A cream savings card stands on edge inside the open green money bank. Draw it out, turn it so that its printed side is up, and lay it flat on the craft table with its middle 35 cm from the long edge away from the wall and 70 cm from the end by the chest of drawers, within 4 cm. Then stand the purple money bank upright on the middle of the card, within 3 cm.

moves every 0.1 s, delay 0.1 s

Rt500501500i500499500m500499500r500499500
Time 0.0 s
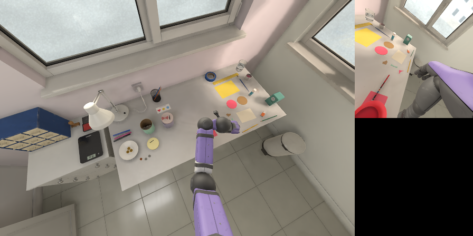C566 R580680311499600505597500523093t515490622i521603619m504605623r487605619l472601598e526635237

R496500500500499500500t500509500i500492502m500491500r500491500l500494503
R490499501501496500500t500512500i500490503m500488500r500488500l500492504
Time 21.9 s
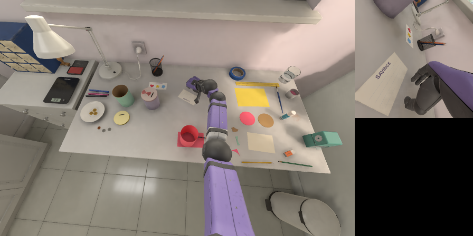C566 R528665377523591533423496564041t515519622i521575623m504575623r487575620l472577607e535608265

R497510499
R497509499
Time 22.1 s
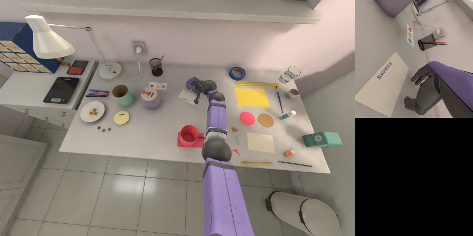C566 R527667377523591533423496564041t515519622i521575623m504575623r487575620l472577607e535608265

R498509498
R497507498
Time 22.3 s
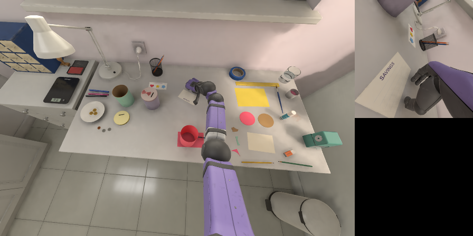C566 R527669377523591533423496564041t515519622i521575623m504575623r487575620l472577607e535608265

R497506495
R495505492500499500500t502501500
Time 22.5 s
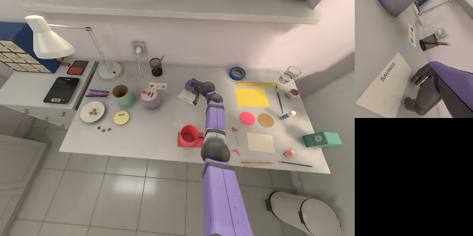C566 R526669377524591533423496564041t513519621i521575623m504575623r487575620l472577607e534609265

R493505488500496500500t503506500i500498500m500499500
R491505486499494500500t503510499i500495500m500497500
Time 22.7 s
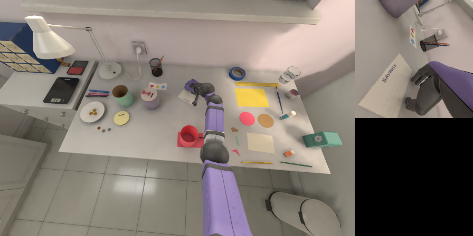C566 R525669375523591534423496563041t513519621i521575623m504575623r487575620l472577607e534611263

R490505486499492501500
R490505485499491501500t502505499i500497500m500499500
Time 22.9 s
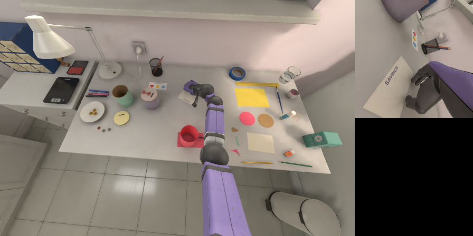C566 R523669373522591535420496560033t513525621i520573623m504573623r487575620l472577607e534612262

R490505484499490500500t502500500i501500500
R490505483499490500500t501493501i501504500m500502500
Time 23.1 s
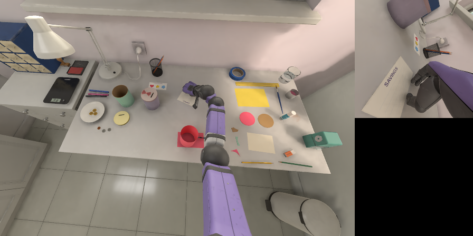C566 R521669370518591537415496553029t514528620i520571623m504573623r487575620l472577607e535614261

R491504483499490500500
R492504483499490500500
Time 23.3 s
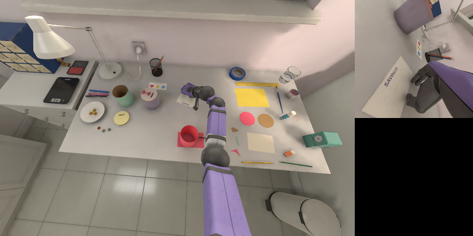C566 R519669368516591538412495548032t513526621i520572623m504574623r487575620l472577607e535614260

R492505484499490500500
R492504484499490500500
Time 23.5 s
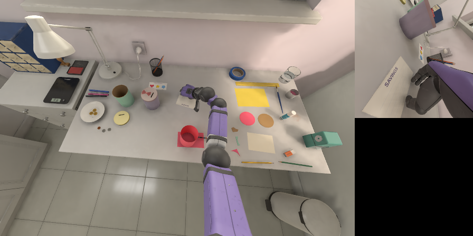C566 R517669364513591540409496540037t513522621i520574623m504574623r487575620l472577607e536615259

R493503485499491500500
R495501487499492500500
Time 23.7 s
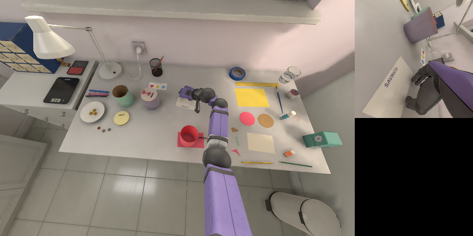C566 R516669362511591540407496536038t513522621i520575623m504574623r487575620l472577607e537615259

R498496494
R500490501
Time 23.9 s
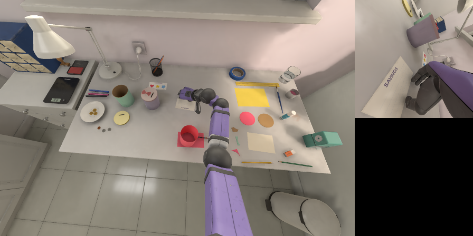C566 R515669360509591540405496531038t513521621i521575623m504574623r487575620l472577607e537614259

R501487505t501499501m500501500
R501488505
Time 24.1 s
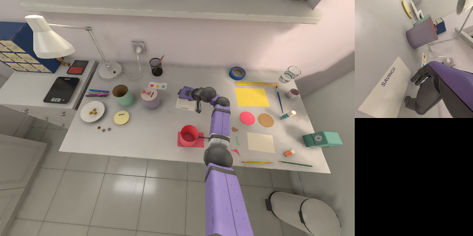C566 R515666361509591540405496531038t515521621i521575623m504574623r487575620l472577607e538613260

R501494502
hold
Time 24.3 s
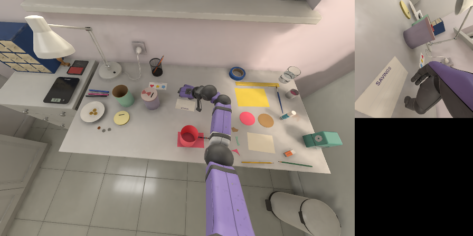C566 R515664362509591540405496531040t515520622i521575623m504575623r487575620l472577607e538612262

hold
R496495501498502501500t500491500i500509500m500508500r500509500l500508498
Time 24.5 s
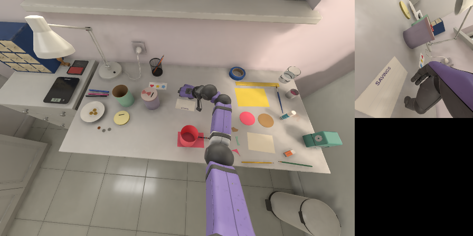C566 R515664362509591540405496531040t515520622i521575623m504575623r487575620l472577607e538612262

R491488501497505503500t500483500i500516500m500517500r500516500l500511497
R484479501496508506500t500477500i500523498m500523500r500524500l499519493
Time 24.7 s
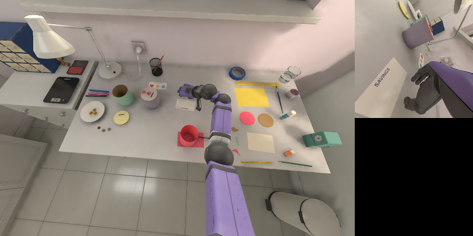C566 R514663362509592538406496533048t515516622i521579623m504579623r487579620l472581607e538611262

R478474499494512509500t500478500i500521496m500521500r500523499l500514495
R475470499492514510500t500485499m500515499
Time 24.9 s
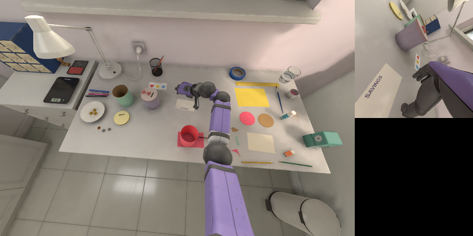C566 R511658362507594535408492539077t515502623i521593622m504594623r487594620l472592603e537611262

R473470500492514511500m500508500r500507499l500507496
R473471499492514511500m500503500
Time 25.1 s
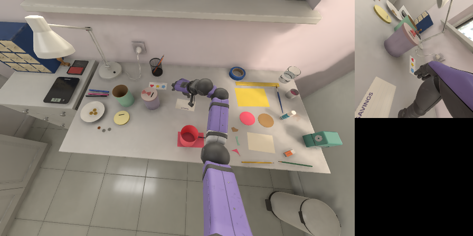C566 R504650361502596527415487551093t515492622i521603619m504604623r487605619l472598600e534611263

R473474498492514511500
R473476498493514511500t500499500
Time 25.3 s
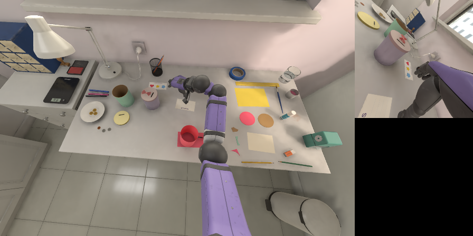C566 R499646361498597523420484558093t515491622i521603619m504605623r487605619l472601599e533611263

R473478497493513512500
R473481496492513512500
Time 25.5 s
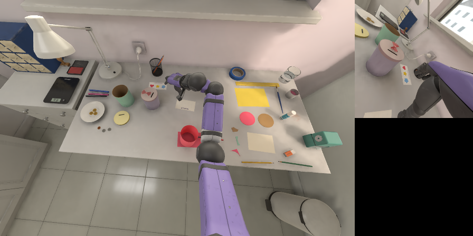C566 R493641360492598519428481567093t515490622i521603619m504605623r487605619l472602598e530611264

R474484496492513512500
R473487496493513513500
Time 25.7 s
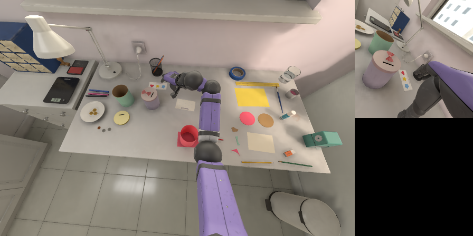C566 R486636359484598513439479576093t515490622i521603619m504605623r487605619l472602598e527611264

R473490494493513513500
R474492494493512513500
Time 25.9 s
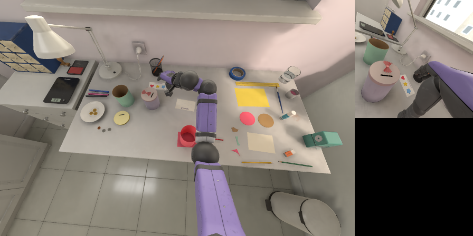C566 R480634358476596510448478583093t515490622i521603619m504605623r487605619l472602598e525613263

R474494494493512513500
R474496493493512513500
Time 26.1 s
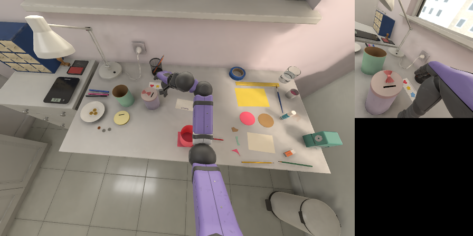C566 R476633357469595509455478587093t515490622i521603619m504605623r487605619l472602598e524614262

R474498492492512513500
R475499492492512513500
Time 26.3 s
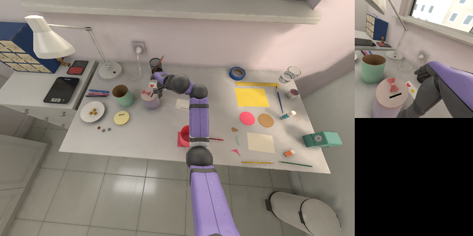C566 R469632355459591506468479592093t515490622i521603619m504605623r487605619l472602598e520617259

R477500493493511513500
R482501493495508510500
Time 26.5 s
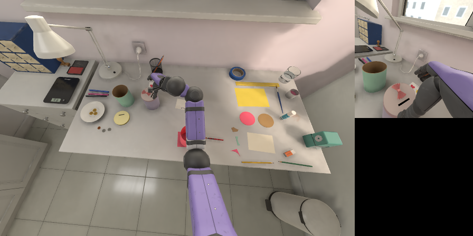C566 R463632353451587505477482596093t515490622i521603619m504605623r487605619l472602598e518619257

R488500496497505507500
R494499499498503504500
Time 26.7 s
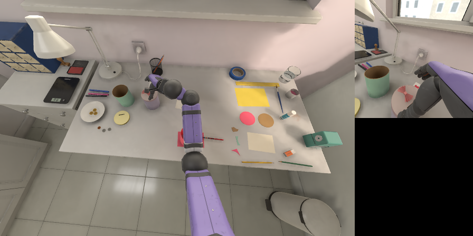C566 R461632352448585505482483597093t515490622i521603619m504605623r487605619l472602598e517620256

hold
R500501499500500500500
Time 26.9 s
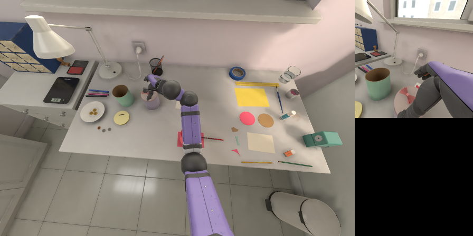C566 R460631352446584505484484597093t515490622i521603619m504605623r487605619l472602598e516621255

hold
R501500500
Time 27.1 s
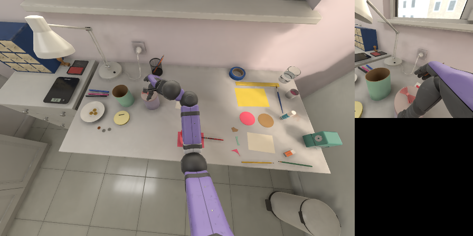C566 R460632352446584505484484597093t515490622i521603619m504605623r487605619l472602598e516621255

Rt500496500i500505498m500502499r500501500
Rt499487497i500515492m500509495r500506498l500502499
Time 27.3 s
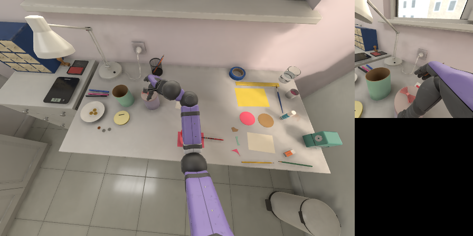C566 R460632352446584505483484597093t515490622i521603619m504605623r487605619l472602598e516621255

Rt500479490i500520488m500517489r500514492l499509494
Rt501478486i500521484m500524483r500520487l497516486
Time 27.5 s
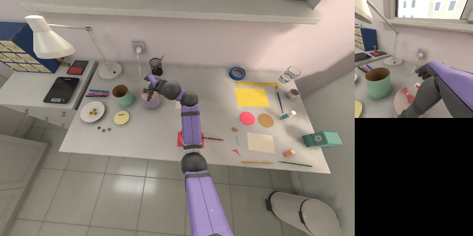C566 R460632352446584505483484597093t514482621i521612615m504610620r487609618l472603598e516621255

Rt501485487i500514486m500516487r500520484l497517484
Rt498493492m500508492r501511490l497514484
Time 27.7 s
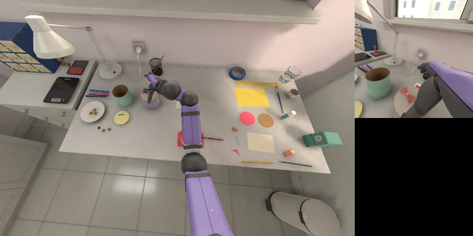C566 R460632352446584505483484597093t516465609i521628604m504628608r487625607l469616587e516621255

Rt498497495m500504495
Rt500499497r500503496
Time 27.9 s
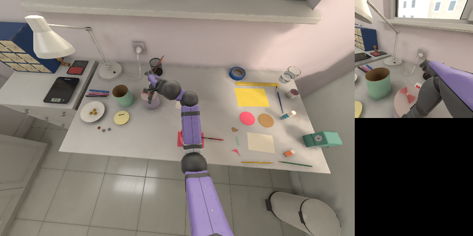C566 R460632352446584505483484597093t514463606i521630599m504630605r488629603l468623578e516621255

R499501500t501503501i500495505m500496504r500494505l502496505
R499505500t501509507i500488510m500488510r500488510l504491511
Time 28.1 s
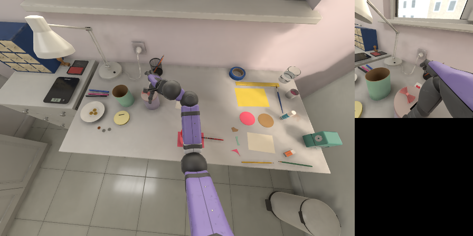C566 R460632352446584505483484597093t514463605i521630599m504632603r488630601l468624577e516621255

R499510500t500512509i500488510m500488510r500488510l503491511
R499519501t500512509i500487510m500488510r500488509l502491509
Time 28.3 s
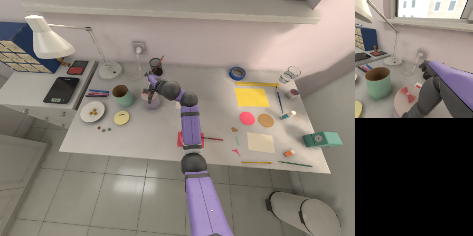C566 R460634352446584505483484597093t515470611i521621608m504622612r488620610l471616586e516622254

R498525501t500510506i500490507m500490507r500494504l501496504
R498527501t500509505i500495504m500495504r500495503l500495504
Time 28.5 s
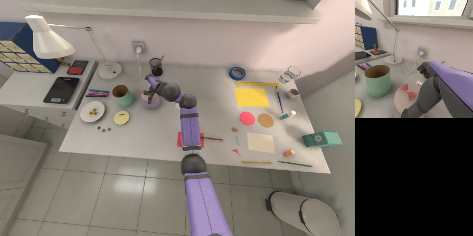C566 R459637353446584505483484597093t515475614i521616612m504617616r488616613l471613590e516622254

R498525501501501499500t500505504i500499500m500499500l500496503
R499519501t500501501i500498501m500499500
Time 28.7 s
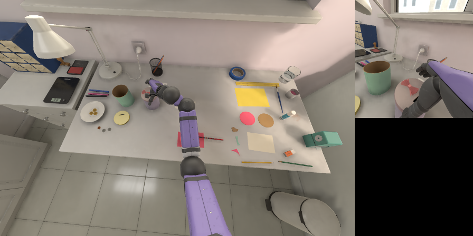C566 R459643353446584505483484597093t515481618i521612614m504613618r488614615l471611592e516624252

R499513499t500497497i500498501m500498501
R500506500500500500500t500499498
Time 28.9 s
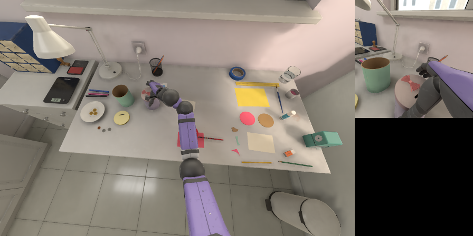C566 R459647353447584505484483597093t515482619i521612614m504614618r488613615l471608593e515626250

Rt500502500i500501500m500501500
R500500501t500506502i500498501m500499500
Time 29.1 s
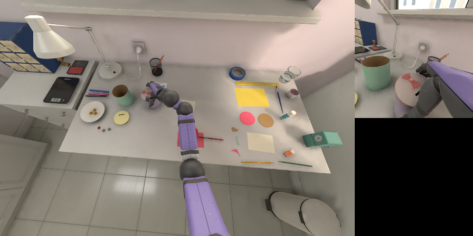C566 R459648353447584505484483597093t515481617i521611615m504612619r488613615l472608593e515626249

Rt500501500i501500500m500500501
Rt500503502i500495503m500496503r500497502l500495504
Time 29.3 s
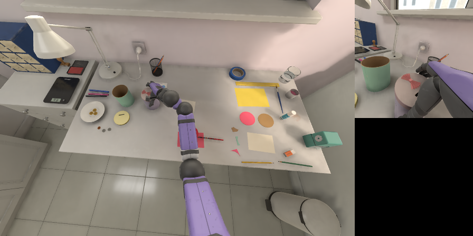C566 R459648353447584505484483597093t515484619i521610615m504612618r488613615l472608593e515626249

Rt500503502m500496503r500496503
Ri500495503m500494503r500496503l500495504
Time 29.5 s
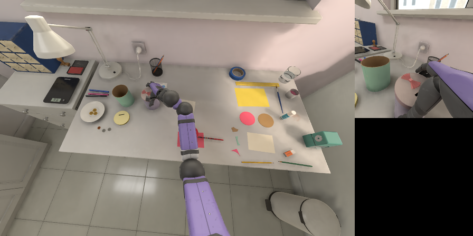C566 R459648353447584505484483597093t515485619i521608617m504610621r488611617l471605596e515626249

Ri500494503m500494502r500494503l500496503
Rt500502501m500494501r500493502l500496502
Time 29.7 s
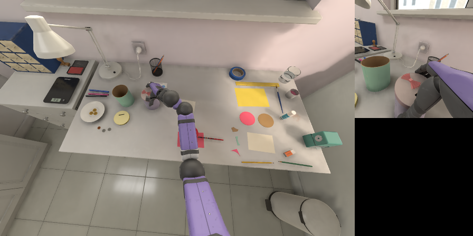C566 R459648353447584505484483597093t515487620i521605618m504606622r488608618l471603598e515626249

Rt500503502i500495502m500495501r499493501l500496502
Rt500503501i500501500m500494500
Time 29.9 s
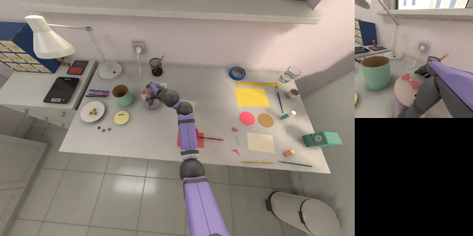C566 R459648353447584505484483597093t515488621i521603619m504603623r488603620l472600599e515626249

Rt500499499m500495500r500496500l500501500
Rm500495500r500495500
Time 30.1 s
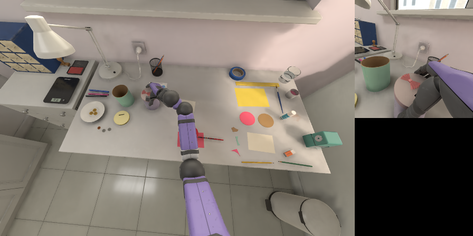C566 R459648353447584506484483597093t515489622i521603619m504600623r487601619l471599600e515626249

Rm500495500r500495500l500501500
Rm500495500r500496500l500499501
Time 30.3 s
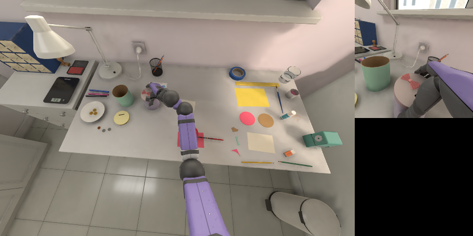C566 R459648353447584505484483597093t515487620i521604619m504597623r487597620l471600599e515626249

Rt500499500m500499500r500496500l501497502
Rt500507502i500496501m500499500r500499500l501495503
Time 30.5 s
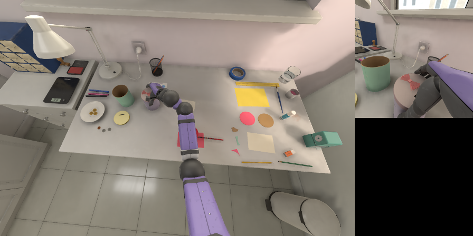C566 R459648353447584505484483597093t515487620i521604619m504596623r487596620l471600600e515626249

Rt500515503i500493502m500498500
R500499500t501520503i500490502m500495500r500501500
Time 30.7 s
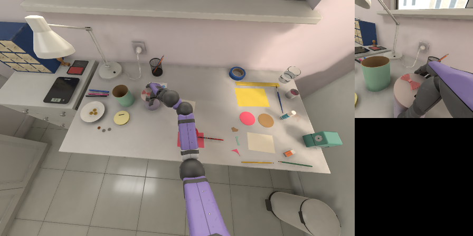C566 R459648353447584505484483597093t515491621i521602619m504597623r487594620l472596601e515626249

R500496500t500515502i499492502m500493500
R500492500t500517503i499489503m500488500r500498500l500497501
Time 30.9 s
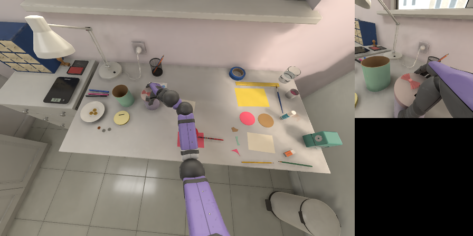C566 R459647353447584505484484597092t515492622i522601619m504597623r487595620l472595602e515626249

R500486500
R500482500
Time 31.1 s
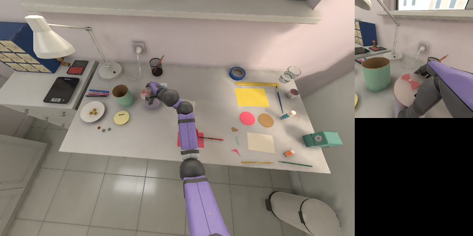C566 R459646353447584505484483597092t515492622i521601620m503596623r487594620l472593602e515626250

R500483500m501491500
R500489500
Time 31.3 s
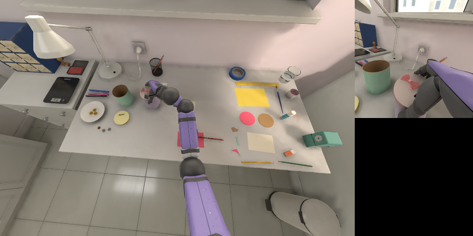C566 R459641353447584506484483597092t515491622i521600620m503595623r488593620l472592603e515624251

R500495500
hold
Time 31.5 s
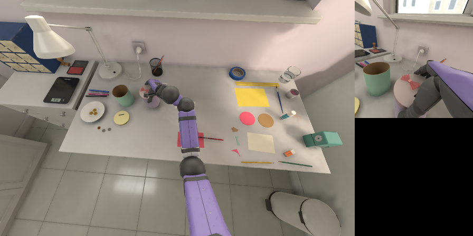C566 R459640353447584506484483597092t515491622i521600620m503595623r488593620l472592603e515624252

R500499500
hold
R501499501
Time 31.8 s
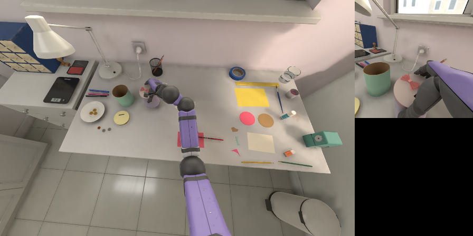C566 R459640353447584505484483597092t515491622i521600620m503595623r488593620l472592603e515624252

R506500502500501500500
R513501502500503501500
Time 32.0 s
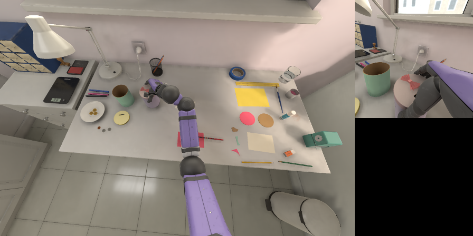C566 R459639353447584505484483597092t515491622i521600620m503595623r488593620l472592603e515624252

R525504503500507501500
R537505504500511501500
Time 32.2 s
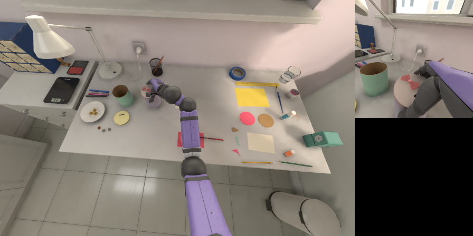C566 R464640354446584508489483598092t515491622i521600620m503595623r488593620l472592603e517625251

R547506504500513501500
R552505503500514501500
